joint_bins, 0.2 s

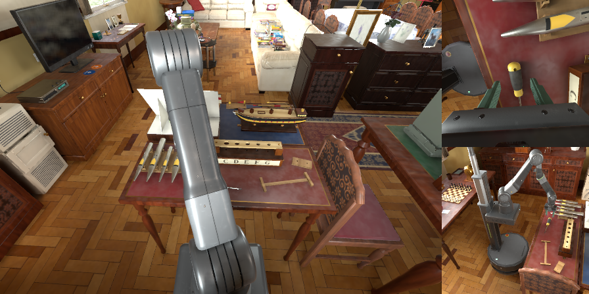R joints -19 49 101 0 30 -61, 486 76 89, 0 0 -100, 99 -17 0, 57. Torso joints 509. Base. Head 0 43. Camera -85 1 796, 73 0 -68, 0 -100 0

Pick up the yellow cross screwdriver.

128 130 129 128 125 119 133 128 128 128 128 128 128
